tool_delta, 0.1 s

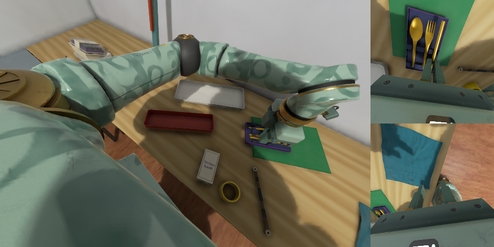R 430 247 -232, -1 100 0, -18 0 -98, 40. L 249 378 175, -1 100 -1, -22 -1 -97, 6. Base. Camera 422, 0 86 52, 100 0 0

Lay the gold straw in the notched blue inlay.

R500500500 L499500506500500500499 B500500500
